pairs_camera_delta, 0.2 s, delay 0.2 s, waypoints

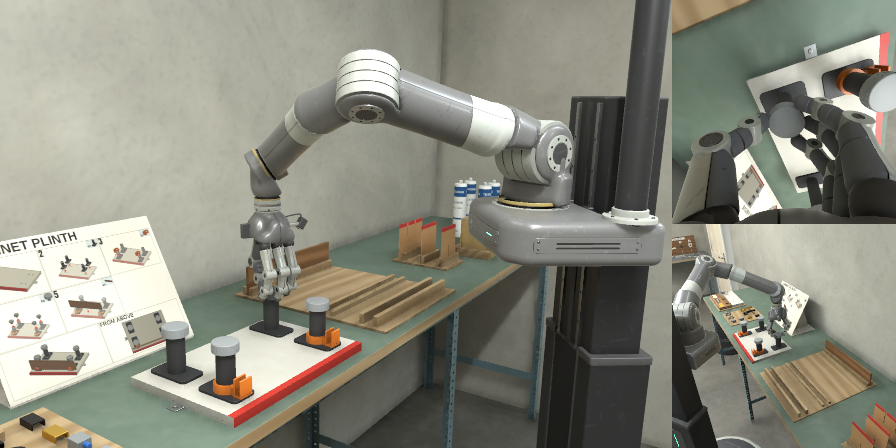R -150 143 1403, 1 98 18, 57 14 -81, 43, tips 0 -30 176, 30 21 177, 0 36 179, -30 22 176. Base. Camera 535, 1 -98 -20

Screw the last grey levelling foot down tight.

position x=+2 y=+1 z=+0 rotation rx=-0.2 ry=+2.2 rz=+0.1 grip=-1 thumb thumb_x=+0 thumb_y=-1 thumb_z=+0 index index_x=+0 index_y=+1 index_z=+0 middle middle_x=+0 middle_y=+1 middle_z=+0 ring ring_x=+0 ring_y=+0 ring_z=+0 | base forward=+0 left=+0 turn_left=+0.0
